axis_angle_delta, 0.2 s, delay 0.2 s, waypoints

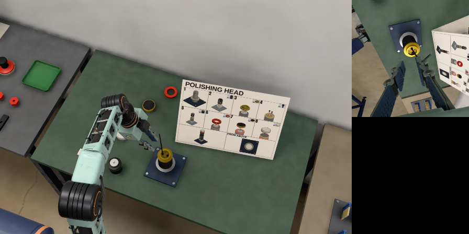R 451 -74 252, 5 -35 -94, 99 -8 9, 28. Base. Camera -153 -289 1614, 47 10 -88, 20 -98 0

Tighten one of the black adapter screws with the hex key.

position: 0.2 -0.5 0.0; rotation: 0.29 -0.16 -0.94 8.9; gripper: 2.9
base: 0.0 0.0 0.0
